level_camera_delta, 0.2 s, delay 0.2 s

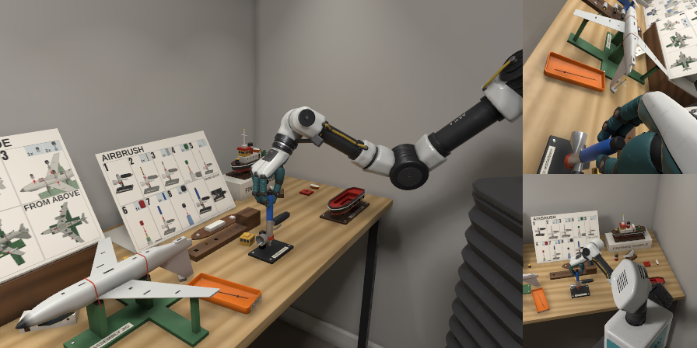R 21 380 940, 0 100 0, -78 0 -63, 9, tips 14 33 124, 24 58 125, 7 56 125, -10 43 56, -22 42 51. Base. Camera 538, 0 31 95, 100 0 0

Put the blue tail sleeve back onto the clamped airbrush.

R501501498500606500491t502515495i499494498m499491496r500500500l501499501 B500500500
